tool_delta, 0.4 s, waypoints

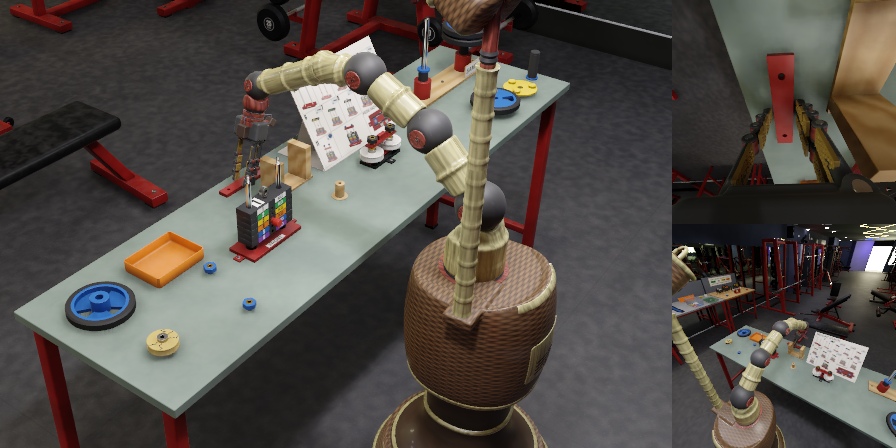R -263 1436 2322, -19 95 -24, 79 0 -61, 39. Base. Camera 1463, 1 57 82, 100 -1 0

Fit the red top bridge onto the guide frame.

R500500500500500500484
